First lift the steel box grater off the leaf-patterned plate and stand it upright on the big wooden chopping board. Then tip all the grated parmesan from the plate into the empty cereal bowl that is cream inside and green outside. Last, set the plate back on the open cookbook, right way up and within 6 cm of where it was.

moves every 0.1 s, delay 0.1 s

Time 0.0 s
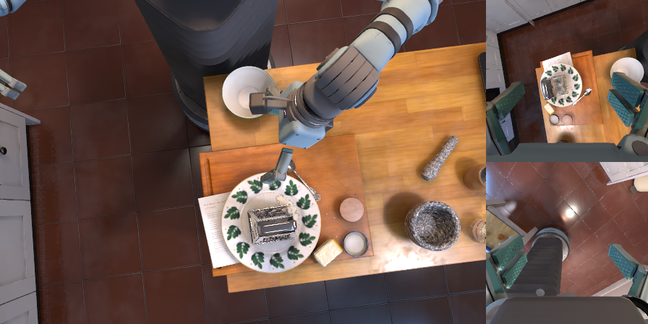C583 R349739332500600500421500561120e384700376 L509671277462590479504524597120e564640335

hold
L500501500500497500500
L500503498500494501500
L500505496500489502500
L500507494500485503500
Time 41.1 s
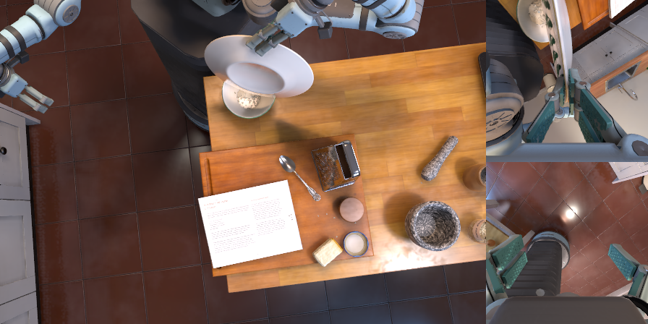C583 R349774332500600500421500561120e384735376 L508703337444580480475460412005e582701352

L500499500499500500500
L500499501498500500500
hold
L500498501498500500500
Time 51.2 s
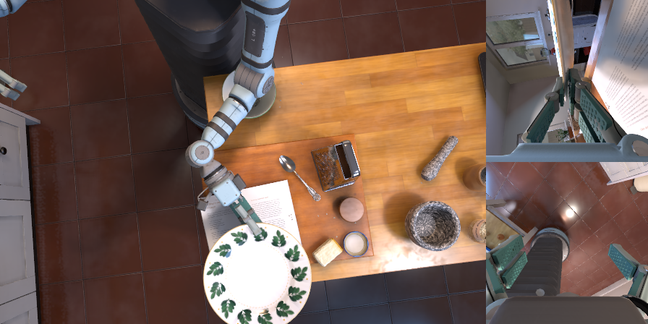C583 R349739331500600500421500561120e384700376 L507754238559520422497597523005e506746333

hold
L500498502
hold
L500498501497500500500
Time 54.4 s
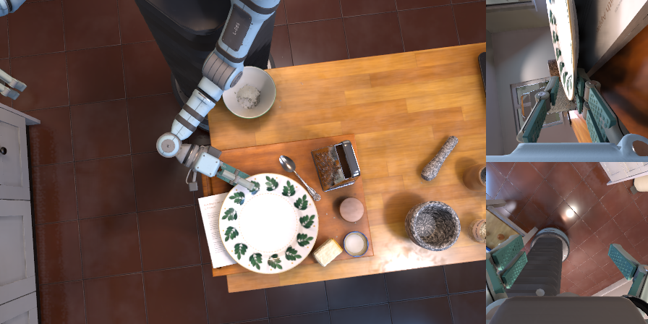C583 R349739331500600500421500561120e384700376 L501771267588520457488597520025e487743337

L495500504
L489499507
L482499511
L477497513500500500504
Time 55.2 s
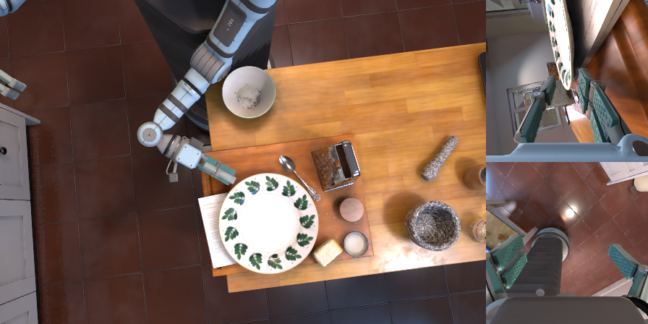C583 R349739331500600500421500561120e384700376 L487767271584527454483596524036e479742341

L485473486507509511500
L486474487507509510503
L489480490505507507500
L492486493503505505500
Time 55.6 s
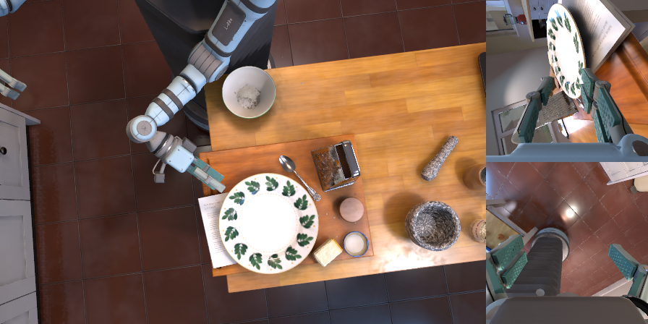C583 R349739331500600500421500561120e384700376 L481756266573544447472589536045e478741342

L496493496
hold
hold
hold
hold
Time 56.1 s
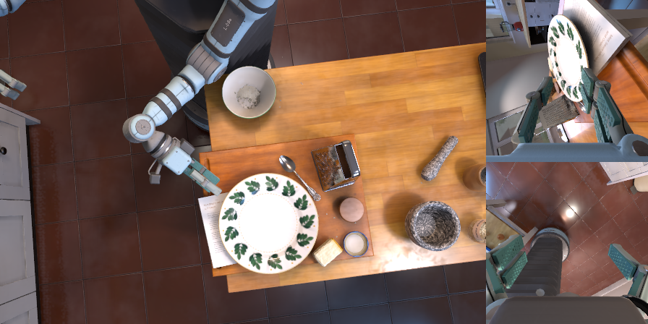C583 R349739331500600500421500561120e384700376 L479754264570547446471588538045e477740340

hold
L501501500
hold
hold
hold
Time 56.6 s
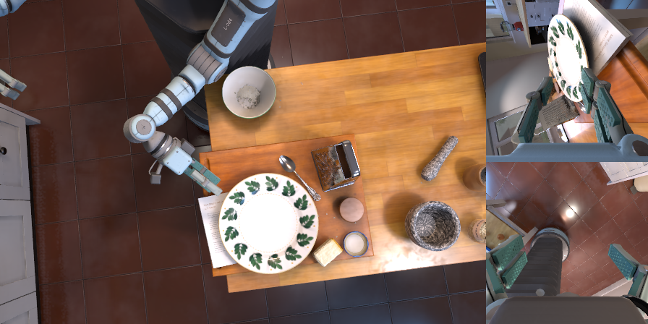C583 R349739331500600500421500561120e384700376 L480754264570547446471588538045e477740340

hold
hold
hold
hold
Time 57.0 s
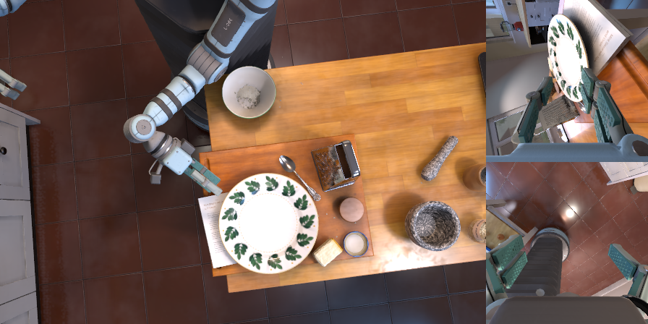C583 R349739331500600500421500561120e384700376 L480754264570547446471588538045e477740340

hold
hold
hold
hold
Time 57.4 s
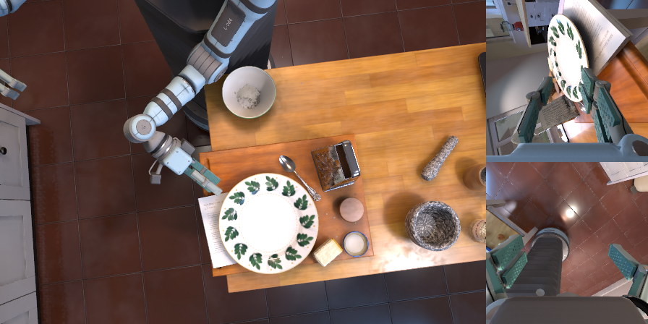C583 R349739331500600500421500561120e384700376 L480754264570547446471588538045e477740340

done
